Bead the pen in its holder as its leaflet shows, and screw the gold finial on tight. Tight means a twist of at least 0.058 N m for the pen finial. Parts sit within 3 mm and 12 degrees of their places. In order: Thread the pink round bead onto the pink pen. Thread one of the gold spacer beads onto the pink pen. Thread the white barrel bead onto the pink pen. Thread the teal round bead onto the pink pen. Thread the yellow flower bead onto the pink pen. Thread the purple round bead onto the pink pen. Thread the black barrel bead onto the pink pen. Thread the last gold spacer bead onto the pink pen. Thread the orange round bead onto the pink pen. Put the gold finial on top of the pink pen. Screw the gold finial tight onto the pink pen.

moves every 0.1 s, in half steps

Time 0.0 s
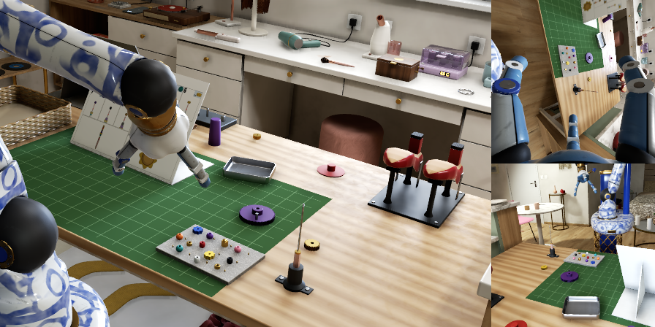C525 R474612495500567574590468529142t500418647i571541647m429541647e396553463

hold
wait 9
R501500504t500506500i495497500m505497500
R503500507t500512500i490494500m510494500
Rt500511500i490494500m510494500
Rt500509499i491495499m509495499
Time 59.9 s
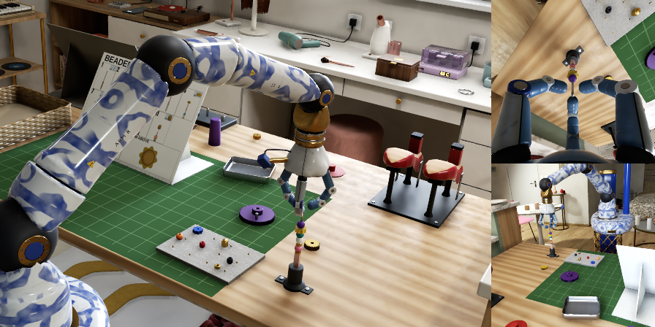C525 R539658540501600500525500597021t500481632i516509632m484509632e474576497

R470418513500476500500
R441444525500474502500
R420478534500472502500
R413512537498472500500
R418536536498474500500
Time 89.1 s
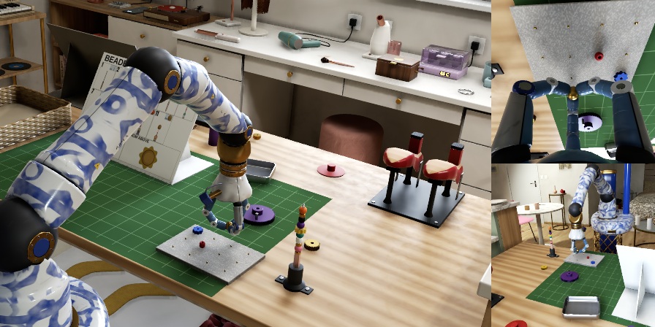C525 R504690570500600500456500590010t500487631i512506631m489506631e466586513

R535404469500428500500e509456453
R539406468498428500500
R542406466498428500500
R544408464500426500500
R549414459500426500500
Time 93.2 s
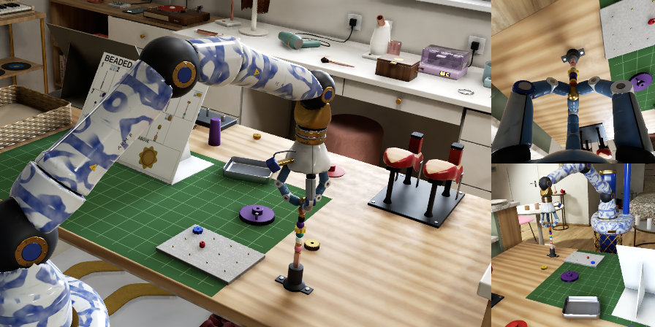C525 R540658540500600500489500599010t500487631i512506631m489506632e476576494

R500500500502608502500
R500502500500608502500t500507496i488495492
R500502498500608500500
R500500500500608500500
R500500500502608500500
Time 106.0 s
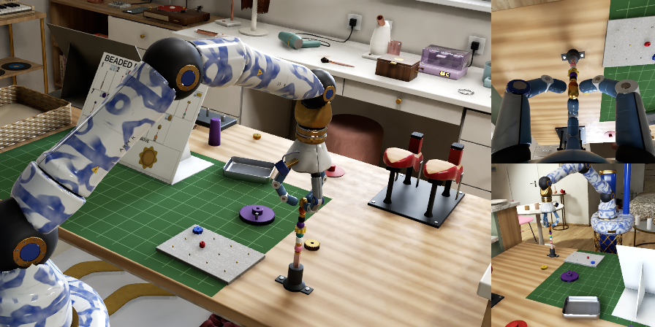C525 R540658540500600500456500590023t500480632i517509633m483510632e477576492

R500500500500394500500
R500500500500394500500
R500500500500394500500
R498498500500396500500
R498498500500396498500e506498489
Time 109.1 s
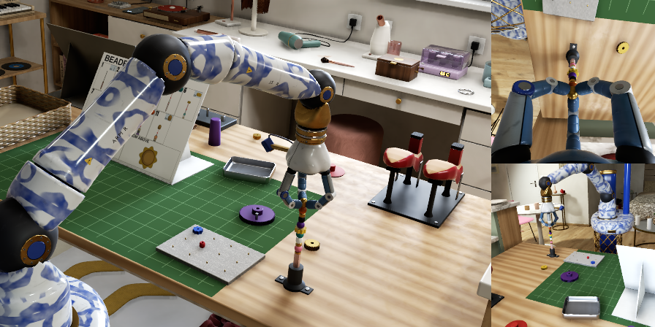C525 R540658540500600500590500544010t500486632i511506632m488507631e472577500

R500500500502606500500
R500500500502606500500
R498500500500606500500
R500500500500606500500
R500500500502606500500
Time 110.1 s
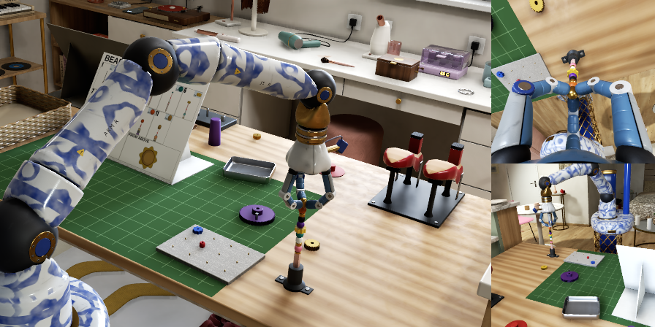C525 R540658540500600500503500400010t500486632i511506632m488507631e466581509

R498500500500606500500
R500500500500598500500
R500500500500562500500
hold
Rt500506496i490495493m508493494
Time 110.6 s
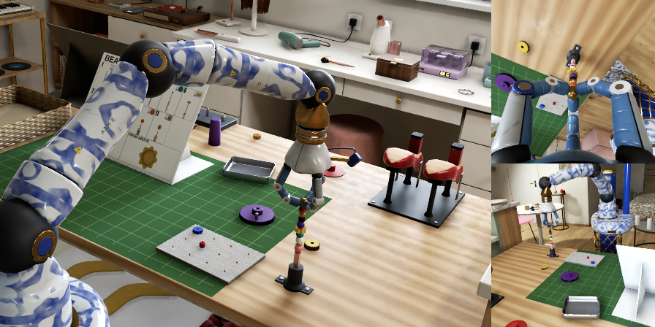C525 R540658540500600500440500420010t500486632i511506632m488507631e464583512

Rt500505497i492496495m506494495
hold
hold
Rm507495495
R500502500
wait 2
R500502502500502500500t500503499i496498498m504498498
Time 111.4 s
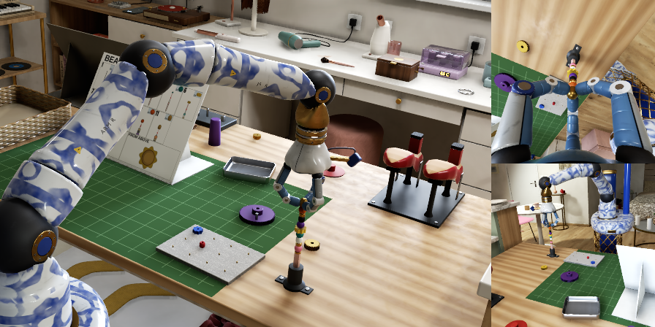C525 R540659540500600500440500420011t500486632i511506632m488506631e464583512

R500502502500504500500t500500501i499500500m501500500
R500502500500498500500t500499500i501500500m499500500
R500502500500484500500t500498500i501501500m498500500
R500502500500448500500t500498499i502501499m498501499e500498498
R500500500498412500500t500497500i502501500m498501500
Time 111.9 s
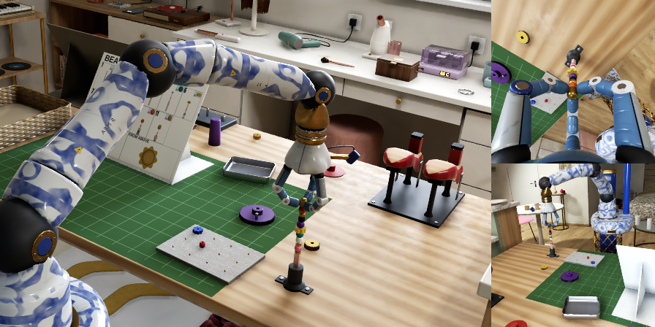C525 R540659540500600500454500411015t500484632i513508632m486507632e465582512

R500500500498396500500t500497500i503501500m498502500
R500498498500394500500t500499500i502501500m498501500
R500498498500394500500i502502500
R500498500500394500500t500499500i502501500m499501501
R500500500500394500500
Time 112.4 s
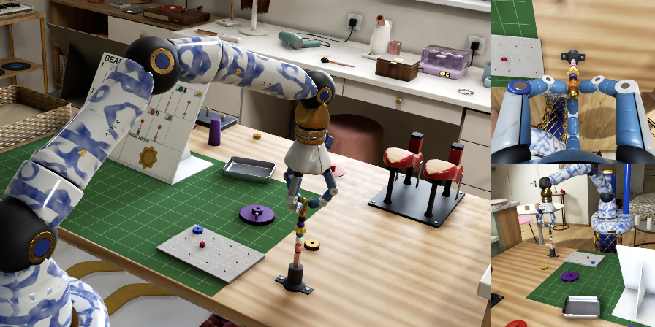C525 R540659540500600500557500418022t500481632i516509632m484509632e467580507

R500498500500394500500
R500498500498396500500
R500500500498396500500
R500500500500394500500
R500498500500394500500
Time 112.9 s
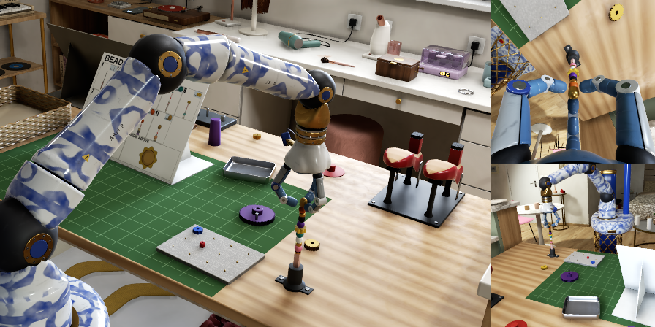C525 R540659540500600500600500494022t500480632i517509632m484510632e470577502

R500498500500394500500
R500500500500394500500
R500500498500396500500
R500500500498394500500
R500500500498394500500
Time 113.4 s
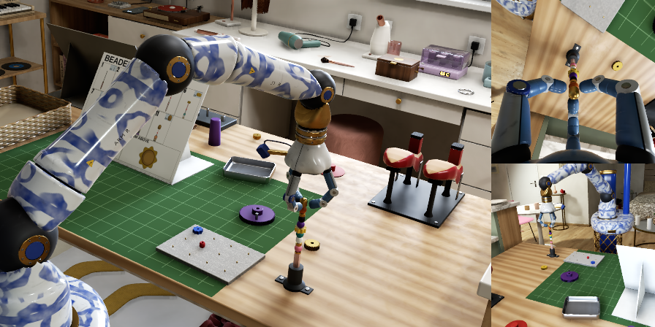C525 R540659540500600500551500586022t500480632i517509632m484510632e473576497

R500500500500394500500
R500498500500396500500
R500498500500396500500
R500500500498394500500
R500500500498394498500
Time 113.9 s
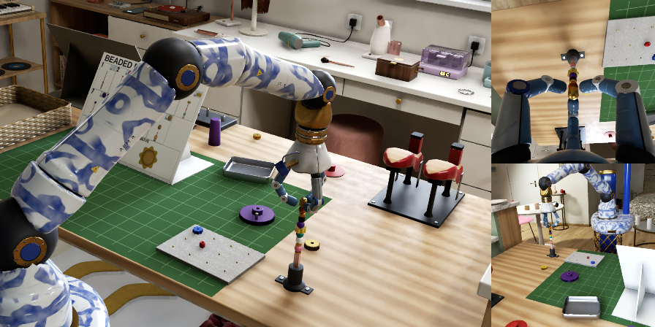C525 R540658540500600500456500590022t500480632i517509632m484510632e477576493

R500500500500394498500
R498498500500394500500
R500500500500394500500
R500500500500394500500
R500498498498394500500
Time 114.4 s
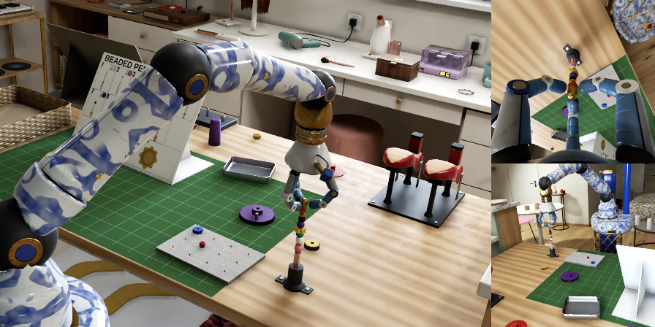C525 R540658540500600500401500512022t500480632i517509632m484510632e480577488

R500498498498400498500t500503500i498499500m502499500
R500500500500430500500t500505500i496498500m504498500
R500500500500462500500i496498500
R500500500500484500500t500504501i496498500m504497500
Rt500503501i496498500m504497500
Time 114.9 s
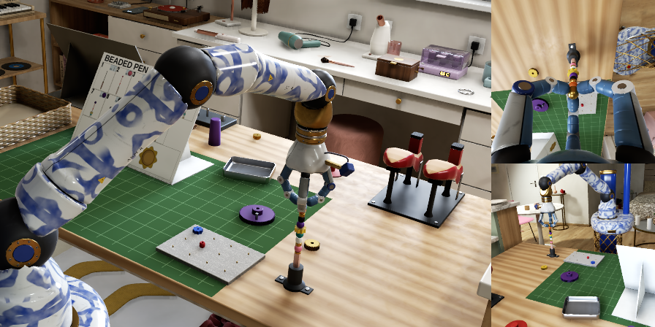C525 R540658540500600500406500466013t500486633i513507633m487507633e482577486

Rt500499500i499500500m501499500
Rt500502497i495497496m505497496
R500502500500502500500t500506495i490495492m510495492
R500502500500512500500t500509494i488493490m512493490
R500500500500528500500t500508495i489494492m511494492
R500500500502560500500
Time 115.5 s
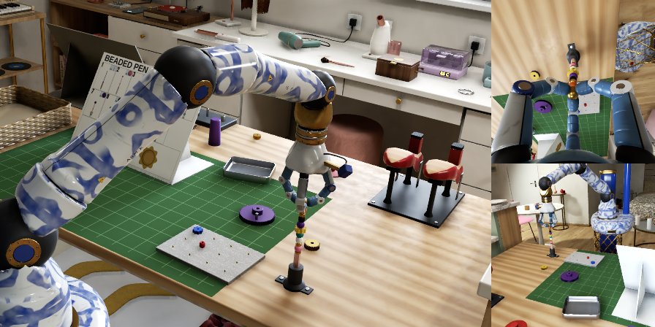C525 R540658540500600500403500476010t500486631i512506631m489507631e482577486

R500498500502590500500
R498498500500604500500
R500500500500606500500
R500500500500606500500
R500500500500606502500
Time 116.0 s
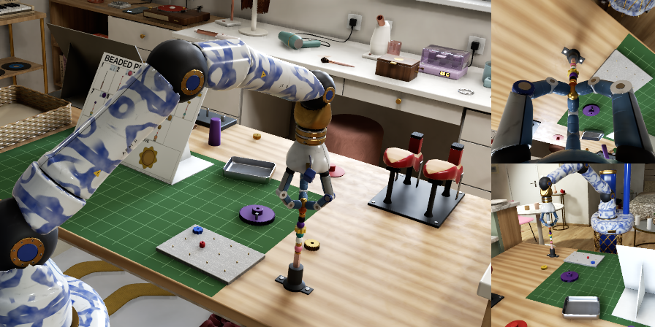C525 R540659540500600500423500563010t500487631i512506631m489507631e478576490

R500500500500606502500
R500498500500606500500
R500498500502606500500
R500500500502606500500
R500500500500606500500
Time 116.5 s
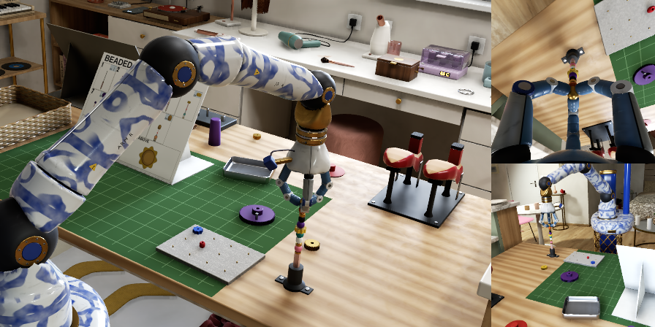C525 R540659540500600500512500599010t500487631i512506631m489507631e475576495

R500500500500606500500
R500500500502606500500
R500500500502606500500
R498500500500604502500
R498500500500606502500
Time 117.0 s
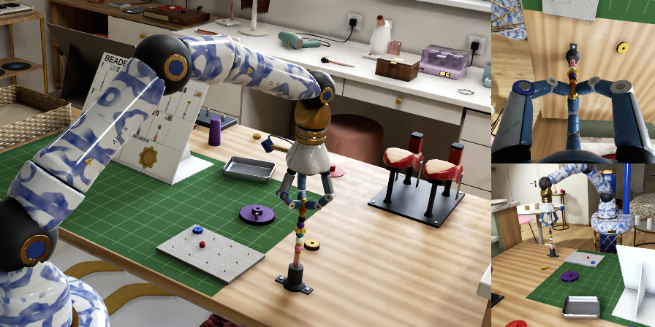C525 R540659540500600500585500553010t500487631i512506631m489507631e472577500

R500500500502606500500
R500500500502606500500
R500500500500606500500
R500500500500606500500
R500500500500606500500e484510522
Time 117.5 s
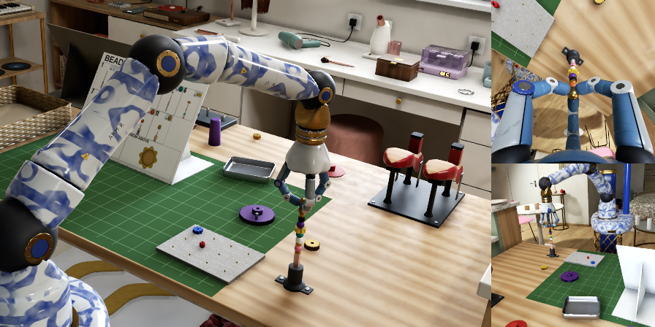C525 R540659540500600500586500449010t500487631i512506631m489507631e469578504

R500500500502606500500
R500500500502606500500
R500500498500606500500
R500500500500606500500
R500500500500606498500
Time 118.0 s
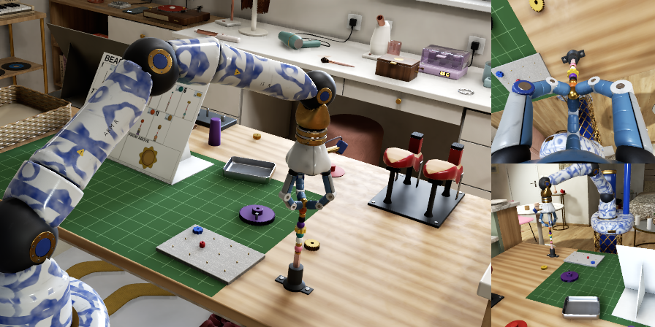C525 R540659540500600500503500400010t500487631i512506631m489507631e466581509

R500500500500606500500i489495493m510493493
R498500500500600500500
R500500500500562500500
R500500500500522500500
R500500500t500506496i490497494m508494494
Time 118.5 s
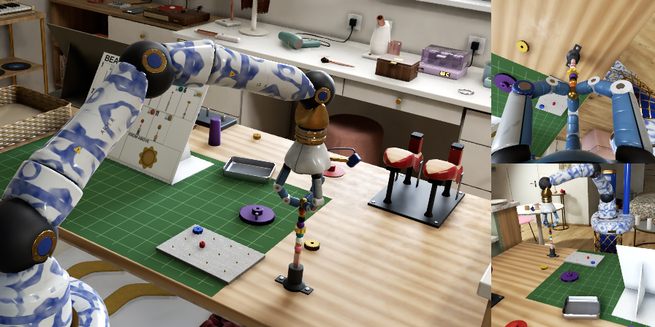C525 R540659540500600500440500420010t500487631i512506631m489507631e464583513

Rt500504498i492498496m506495496
Rt500503498i494498497m505496497
R500500500500502500500t500501499i498499499m502499499
Rt500500499i500499500m500501500
R500500500500496500500t500499500i501500500m500501500
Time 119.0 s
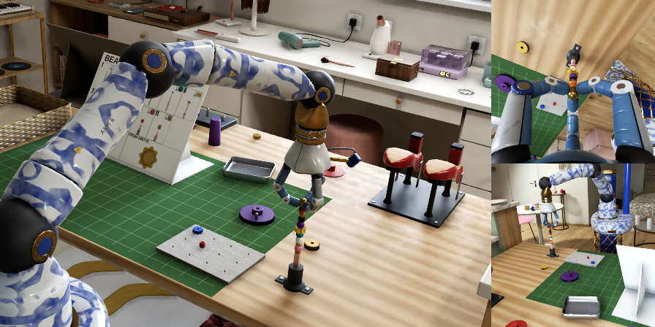C525 R540659540500600500439500421012t500485631i512506632m488507632e464583513

R500500500500484500500t500498500i501501500m499501500
R500500500500448500500t500498500i502501500m498501500
R500500500500412500500t500497499i503502499m497502499
R500500500500396500500
R500500500500394500500t500499500i502501500m498501500
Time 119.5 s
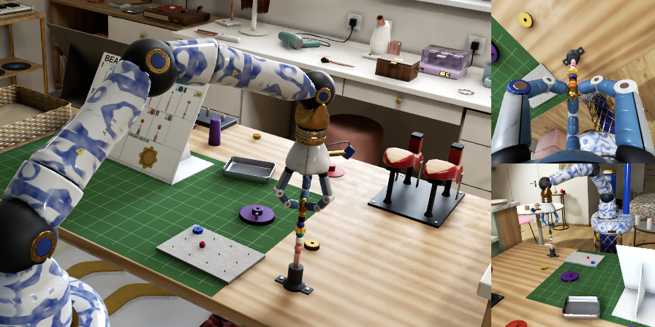C525 R540659540500600500492500400019t500482631i515508631m485509631e466581510

R500498500500392500500t500499501i501501501
R500498498498392498500t500499502i501501501
R500498498498394498500m499501501
R500500500500394500500
R502500500500392502500
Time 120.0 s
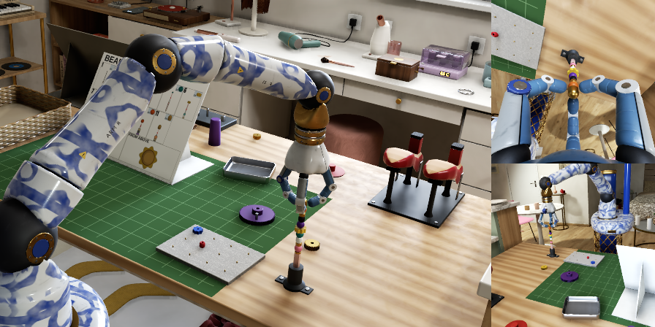C525 R540659540500600500580500440022t500480633i517509632m483510632e468578505

R500498500498392500500e510496489
R498498500498394500500
R498500500500394500500
R502500500500392500500
R500500500498392500500
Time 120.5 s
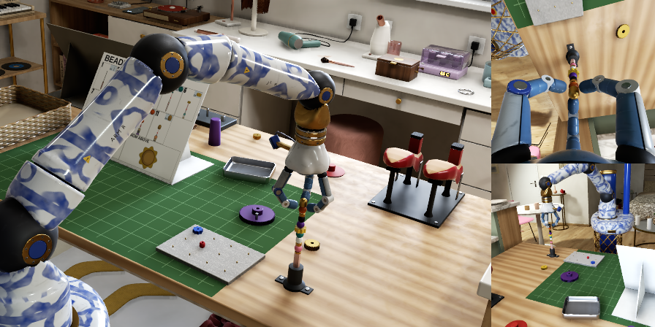C525 R540659540500600500593500536023t500480633i517509632m483510632e471577500

R500498500498394500500
R500498500500394500500
R500500500500394500500
R500500500498394500500
R500500500498394500500
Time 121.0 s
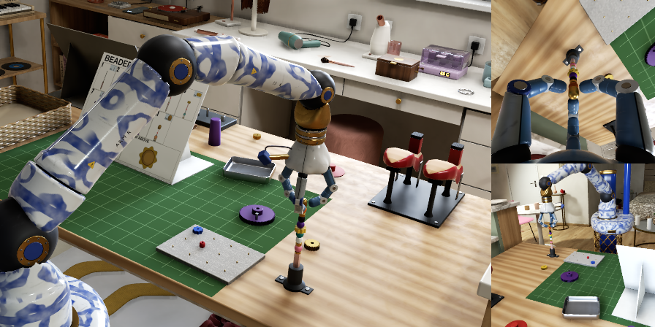C525 R540658540500600500520500598023t500480633i517509632m483510632e475576496

R500500500500392500500
R500500500500392500500
R500498500498394500500
R500498500498394500500
R500500500500392500500
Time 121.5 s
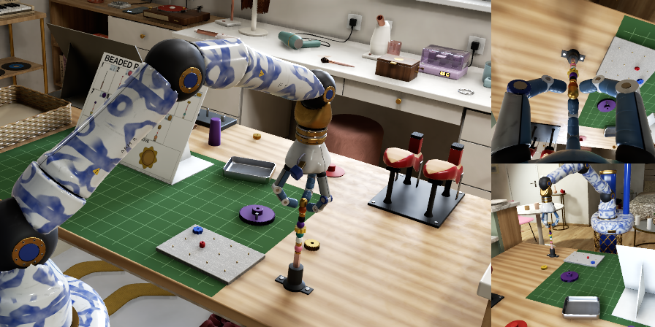C525 R540658540500600500428500569023t500480633i517509632m483510632e478576491

R498500500500394500500
R498500500500394500500
R500498500500392498500
R502498498500398498500t500503500i498499500m502499500
R500500498500428500500t500505500i496498500m504497500
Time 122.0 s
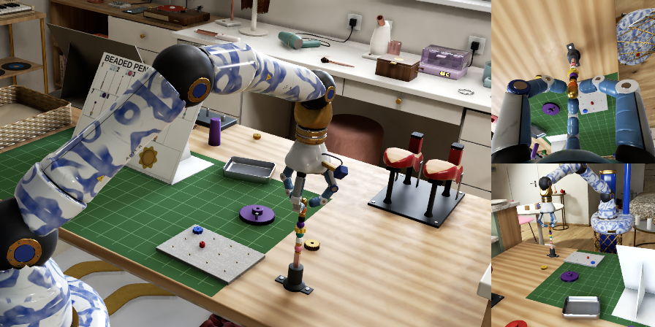C525 R540658540500600500403500477022t500481633i516509632m484510632e482577486

R498500500500462500500t500505500
R500500500500484500500t500504500i496498500m504497500
R500500500t500504500i496498500m504498500
Rt500500499i499500499m501500499
Rt500504496i494497495m506497495
